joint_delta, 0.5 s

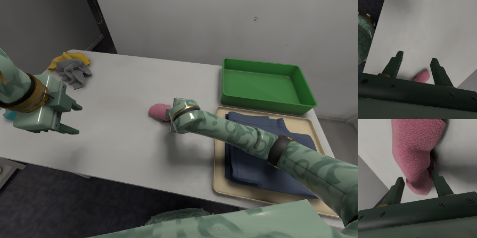R joints 48 19 -62 117 47 -116 28, 507 -40 53, 62 9 -78, -77 26 -59, 59. L joints 77 58 -54 135 124 -131 26, 431 240 191, 25 0 -97, 97 -3 25, 59. Torso joints 234. Base. Head -8 56. Camera 182 -10 506, 55 -8 -83, -14 -99 0

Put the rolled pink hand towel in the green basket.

R499464597533722302583515 L492360486351488471334514 B500500500
